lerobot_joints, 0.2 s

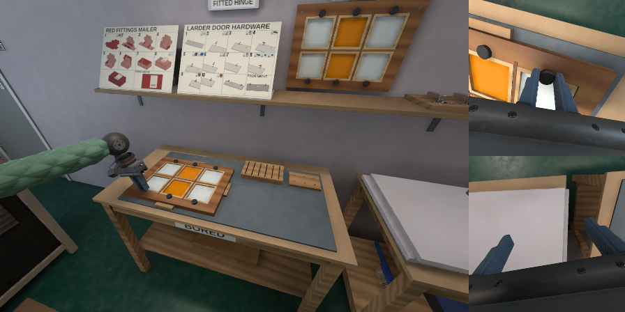R joints -59 85 81 126 101 -109 33, 485 -559 287, 0 0 -100, 0 100 0, 110. L joints 63 75 -67 111 96 -83 23, 659 454 56, -4 -25 -97, 16 95 -26, 23. Torso joints 444. Base. Head 6 32. Camera 146 9 565, 84 9 -53, 10 -99 0
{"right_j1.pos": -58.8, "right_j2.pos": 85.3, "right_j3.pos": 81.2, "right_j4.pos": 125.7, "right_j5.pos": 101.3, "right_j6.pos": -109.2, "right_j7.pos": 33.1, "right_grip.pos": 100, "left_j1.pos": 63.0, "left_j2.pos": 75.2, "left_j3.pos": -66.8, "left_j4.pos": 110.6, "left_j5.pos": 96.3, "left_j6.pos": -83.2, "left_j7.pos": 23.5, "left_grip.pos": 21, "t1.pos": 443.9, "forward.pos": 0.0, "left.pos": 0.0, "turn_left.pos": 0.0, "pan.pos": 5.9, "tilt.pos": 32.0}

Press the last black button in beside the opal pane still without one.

{"right_j1.pos": -58.8, "right_j2.pos": 85.3, "right_j3.pos": 81.2, "right_j4.pos": 125.7, "right_j5.pos": 101.3, "right_j6.pos": -109.3, "right_j7.pos": 33.1, "right_grip.pos": 100, "left_j1.pos": 63.0, "left_j2.pos": 75.1, "left_j3.pos": -66.8, "left_j4.pos": 110.6, "left_j5.pos": 96.2, "left_j6.pos": -83.2, "left_j7.pos": 23.5, "left_grip.pos": 0, "t1.pos": 443.9, "forward.pos": 0.0, "left.pos": 0.0, "turn_left.pos": 0.0, "pan.pos": 5.9, "tilt.pos": 32.0}
